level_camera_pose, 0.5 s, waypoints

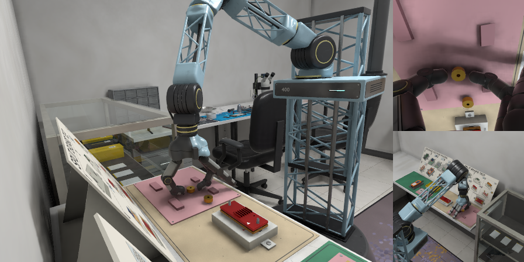R -36 350 673, 0 100 0, 93 0 36, 37, tips 0 -31 158, 30 123 158, 0 29 160, -30 125 157. Camera 357, -1 24 97, 100 6 0
R491588418500600500593500536037t500500500i500500500m500500500r500500500

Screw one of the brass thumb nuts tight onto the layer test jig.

R491588418500600499593501536025t500505500i500502498m500493500
